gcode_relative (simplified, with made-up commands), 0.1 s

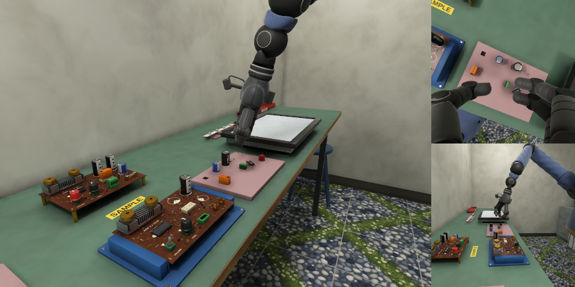R 688 -56 104, 27 7 -96, 52 -85 8, 40, tips 0 -33 159, 15 29 160, -15 29 160. Camera 279 472 311, 65 -69 -31, -73 -69 -1

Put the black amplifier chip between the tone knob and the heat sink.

G91 G1 X1.2 Y-11.8 Z-3.1 A-2.5 B2.8 C8.0 S38.3
M100 (thumb) 0.0 1.4 0.7
